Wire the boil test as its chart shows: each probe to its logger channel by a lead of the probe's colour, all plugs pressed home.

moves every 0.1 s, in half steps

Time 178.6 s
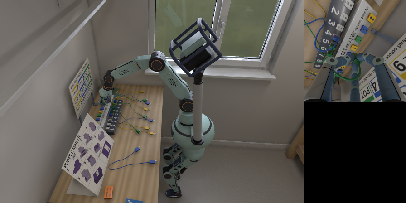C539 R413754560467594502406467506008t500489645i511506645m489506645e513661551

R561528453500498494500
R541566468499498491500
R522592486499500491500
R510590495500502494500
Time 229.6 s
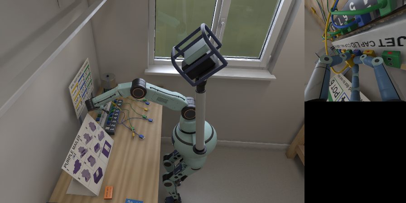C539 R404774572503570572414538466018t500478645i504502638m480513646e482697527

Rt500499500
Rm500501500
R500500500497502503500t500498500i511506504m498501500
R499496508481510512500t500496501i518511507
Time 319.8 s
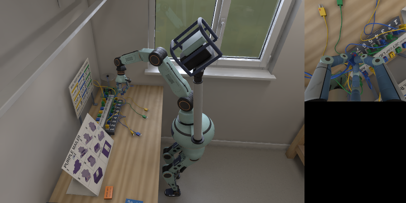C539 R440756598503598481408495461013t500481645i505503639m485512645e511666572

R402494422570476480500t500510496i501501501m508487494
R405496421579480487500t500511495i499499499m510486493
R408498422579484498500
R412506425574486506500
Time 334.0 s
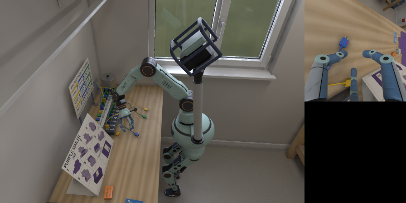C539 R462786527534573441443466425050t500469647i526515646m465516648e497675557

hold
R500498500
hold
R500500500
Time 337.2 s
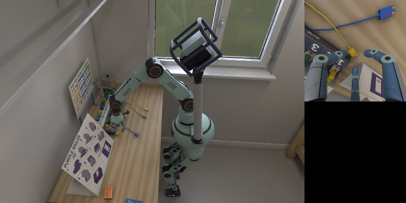C539 R442786526500600500510500401050t500467647i529517646m472516647e506667540

hold
hold
R494516498
R488532498
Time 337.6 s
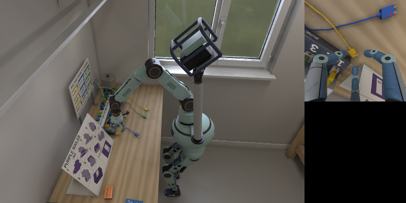C539 R441788526500600500510500401050t500467647i529517646m472516647e505667540

R486540497
R486538497
R492532497
R498526499
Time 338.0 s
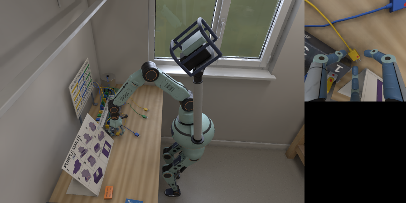C539 R439796526500600500510500401050t500467647i529517646m472516647e500673539

R500518500
R502516501t500507500i495497500m506497500
R500510500t500513500i490494500m511494500
Rt500513500i490494500m511494500
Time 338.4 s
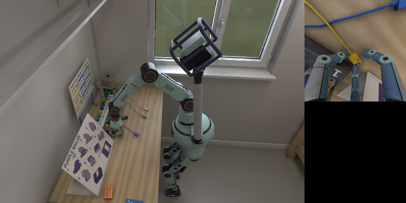C539 R439799526500600500510500401036t500475647i523513647m478513647e498674538

Rt500513500i490494500m511493500
Rt500500499i490494500m500499499
Rt500504498i499499499m504496497
Rt500507496i496498497m509493495
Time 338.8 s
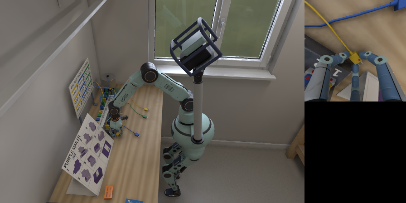C539 R439798526500600500510500401029t500477647i518510647m479513647e498674538

Rt500510496i496498496m512492495
Ri494498497m511492496
R504496499500496500500m509492496
R511492499500490500500
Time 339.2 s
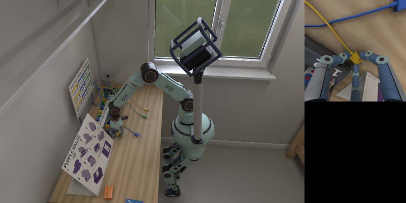C539 R439798525500600500512500401028t500478647i518510646m480513647e498674538

R523494500500478500500m509491495
R535498497500466500500
R539498497500460500500
R541498497500460500500
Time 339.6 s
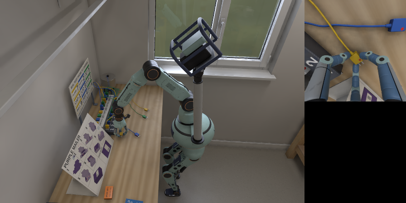C539 R447797525500600500537500407028t500478647i518510646m480513647e502670538

R541500497500462500500
R539500497500464500500
R528504497501474498500
R515504499501484498500t500506498i495498498m507493497
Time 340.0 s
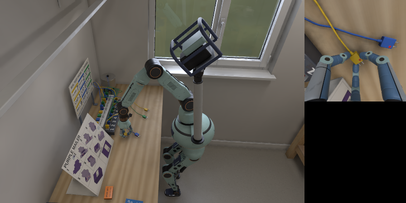C539 R454798524500600500557500418028t500478647i518510646m480513647e505667538

R506504500498492499500t500502499i498499499m502498499
Rt500499500i501501500m499501500
R500500500500500500500t500497500i503502500m497501500
Rt500495500i505503500m496502500
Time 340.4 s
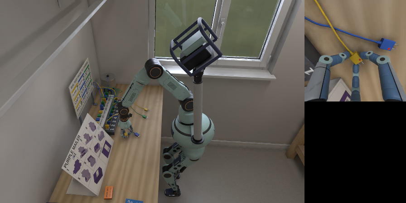C539 R454798524500600500559500419033t500476647i520511646m478515648e505667538

Rt500494499i506503500m495501499
Rm497500499
Rt500498500
R500496500t500499501i502502501m499500500
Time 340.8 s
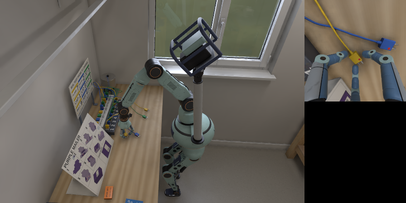C539 R454798524500600500559500419042t500471646i525514646m475515647e505667538

R500478500
R500456500t500499500
R500444500
R500448500
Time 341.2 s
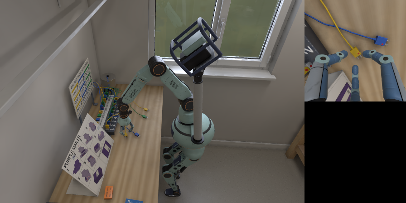C539 R454789524500600500559500419044t500470647i526515647m474515647e510663539

R500466500
hold
hold
hold
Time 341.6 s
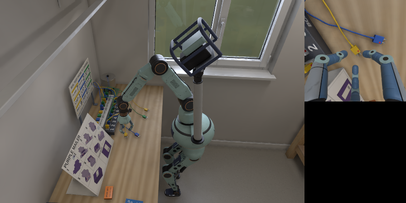C539 R454786524500600500559500419044t500470647i526515647m474515647e513661540

R500500500497510497500
R501502503493522491500
R502502505487540483500
R506502508481556476500
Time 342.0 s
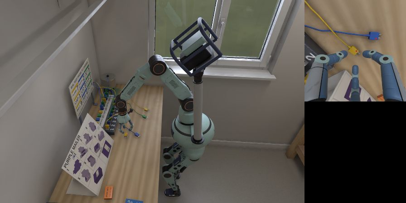C539 R455786525508599492539489408044t500470647i526515647m474515647e511662541

R506502508478564473500
R507504509474566470500
R506504508473566467500
R507504509469566466500
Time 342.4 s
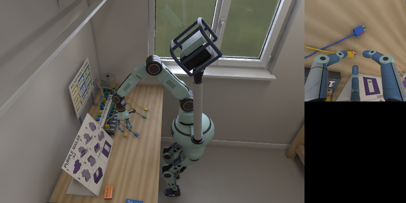C539 R457787526520592466486468406044t500470647i526515647m474515647e505666548

R507504509467566465500
R507504509468562464500
R507504509468558464500
R507506509469554466500
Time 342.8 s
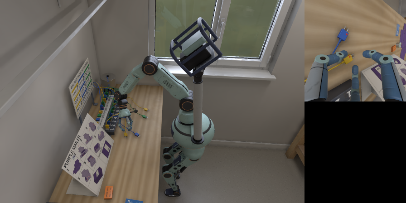C539 R459787527520577440443459429044t500470647i526515647m474515647e500672557

R506504506477540475500
R503502503484526484500
R502502501493514491500
hold
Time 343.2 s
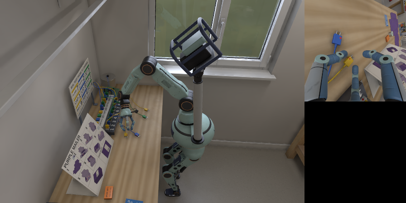C539 R459787527515566427424461449044t500470647i526515647m474515647e498675562

hold
R494508498
R486516497499498502500
R480526495
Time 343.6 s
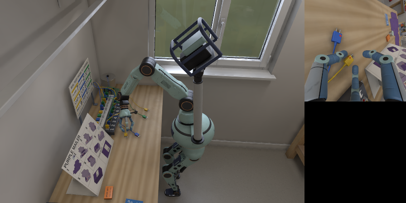C539 R457790527516566426424460449044t500470647i526515647m474515647e496677562

R479532493
R486534493
R495530496
R501520498
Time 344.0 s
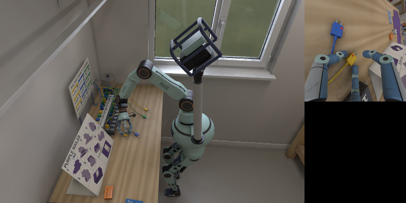C539 R455796526516566426424460448044t500470647i526515647m474515647e492683562

R501512498t500505500i495497500m505497500
R500508500500500500500
R497510501t500504501
Rt500501500i497498499m503498499
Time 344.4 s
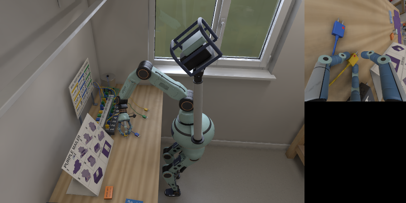C539 R455798526516566426424461448032t500477646i521512647m479513647e491684562

R497504501t500504499i492495497m508495497
Rt500507498i488493495m512493495
Rt500498502i501500501m499500501
Ri505503502
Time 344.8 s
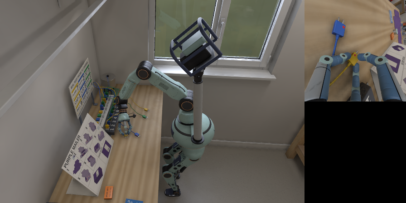C539 R455798526516566426424461448023t500479646i515509645m482512646e490684562

Ri501500503m496499501
R500504500t500497501m499499500
Ri496498500
Ri495497500
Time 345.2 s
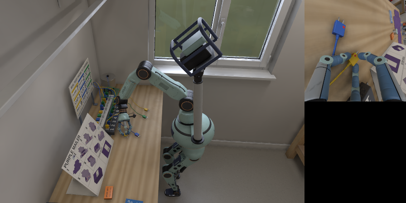C539 R455798526516566426424460448024t500480646i515508647m480512647e490684562

Ri495497500
hold
Ri495497500
Ri495497500
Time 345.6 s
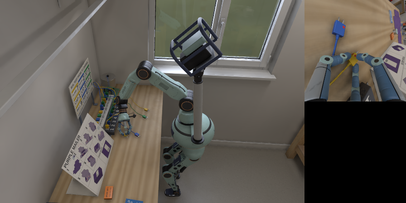C539 R455798526516566426424460448020t500480646i510505647m480513647e491684562

Ri495497500
Ri495497499
Rt500502500i495497497m505496498
Rt500507498i490495493m512492495
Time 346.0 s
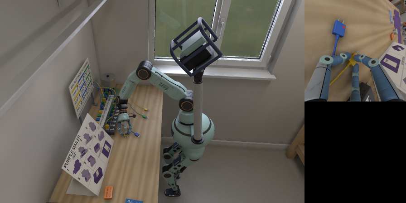C539 R455798526516566426424460448015t500480646i504502646m481512646e491684562

Rt500511495i486492489m517489491
Ri488493491m515490492
hold
Ri489494492
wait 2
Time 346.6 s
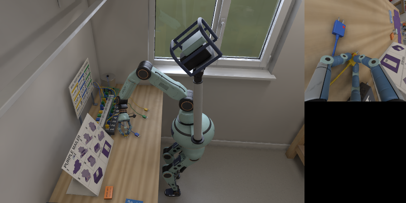C539 R455798526516565426424460449012t500481645i503501644m483512646e490685562

hold
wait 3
R499498502i490494493m514489492
R497490501
R497470503502498501500
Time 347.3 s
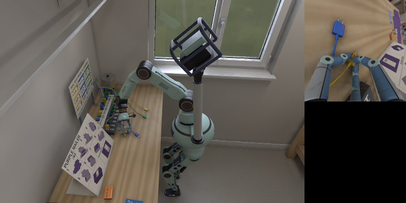C539 R455796526516566426424460448011t500481645i501500643m483512646e491684562

R495448507506496500500t500507497i498499499m509492495
R490424518519490500500i499500500
R479408529534484499500m510491494
R473400541547480499500t500509496i497498498m511490493
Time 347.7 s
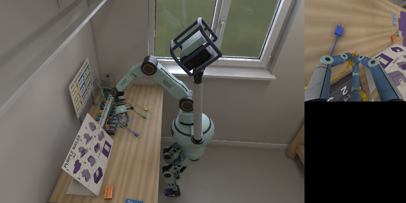C539 R452780532521578441429471436011t500481645i501500643m483512646e499673559

R469398546557480501500t500511495i495497496m512488492
R463400551565486501500i494497496m513488492
R457410551568492505500i495497497
R438434551572498506500
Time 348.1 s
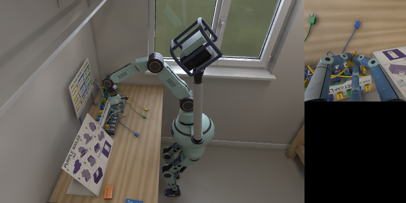C539 R444760544523596484435503424011t500481645i501500643m483511646e508664552

R420460553573504508500
R405480554576510513500
R400492552574514519500
R400496550570518524500t500512495i496498498m513487492
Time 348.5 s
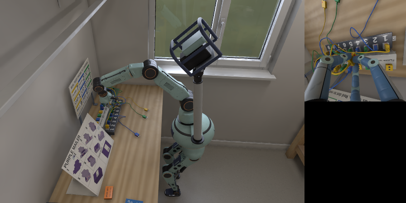C539 R423755556513593534426532440011t500481645i501500643m483511646e499672544

R403502547565518527500
R414520534551514524500
R427540515537510517500
R448552503522504510500
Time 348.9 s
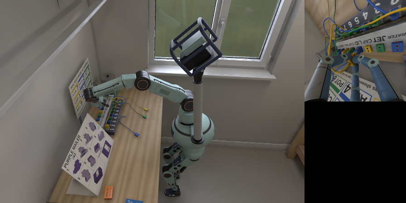C539 R406760563506579561416537460011t500481646i501500643m483511646e487689538

R470552496509500505500t500512494i497498498m513486491
R489538496t500510495i500499500m510487493
R499522497t500509495i501500500m509488493
Rm508489494
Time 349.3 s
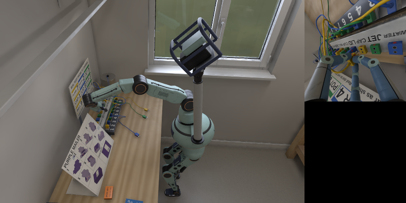C539 R404767562505578562416537460011t500481645i501500643m482511646e483696537

Rt500509496
hold
hold
R498504499495504502500
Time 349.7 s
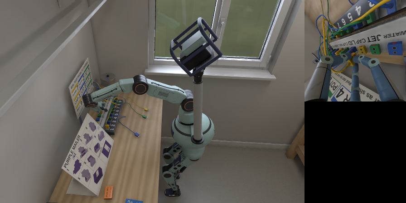C539 R404767562505578562416536460012t500481645i502500643m482511646e483696537

R496506499492508504500
R496508499490510503500
R497508497490510503500
R498508499495506502500
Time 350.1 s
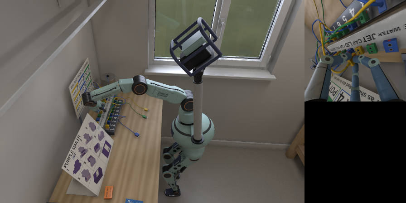C539 R403768561507582556412532464012t500481645i502500643m482511646e482698538

R500508500
R500508500
R500506500
R500504500
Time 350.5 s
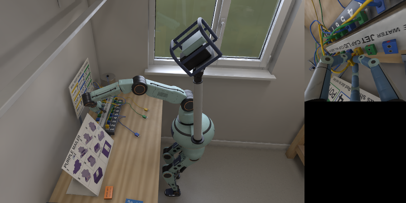C539 R403770561507583556412531464012t500481645i502500643m482511646e482698538

R500504500
R500504500
R500506500502500501500
R500506500
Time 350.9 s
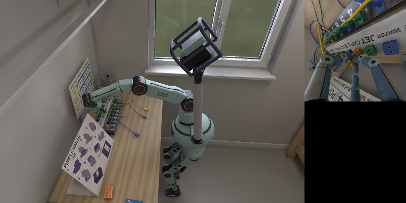C539 R403771561507582557412532465012t500481645i502500643m482510646e482699538

R500508500503500499500t500510495i499500500m509489494
Rt500511495i498499500m511488493
Rt500513494i497498499m513487492
Ri496498498m513486491
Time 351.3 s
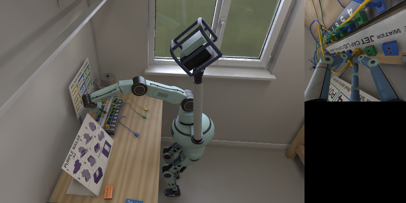C539 R403771561507581558412532465012t500481645i502500644m482510646e482699538

hold
Rt500515492i494497496m516485489
R499510504t500517491i492496495m518484488
R501514504
R501520504
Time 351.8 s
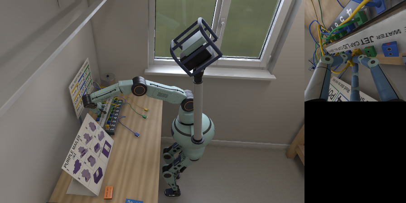C539 R403772561507582558412532465011t500481645i501500643m482510645e482700538

R501522504
R501526504500502500500
R500526506t500518491i494496497
R500520506
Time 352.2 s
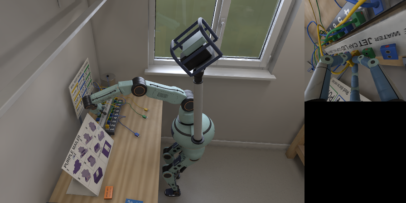C539 R403774561507581558412532465011t500481645i501499643m482509645e481701537

R500518506t500514493i486494489m520490489
hold
hold
R499508508i488494491
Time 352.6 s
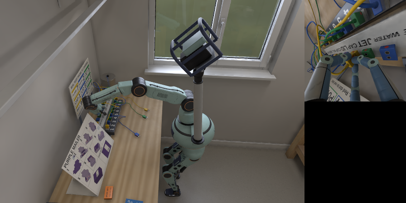C539 R403774561507581558412532465011t500481645i499498641m482510645e481701537

R499500508
R499498508
R500496506m518487490
R500496506
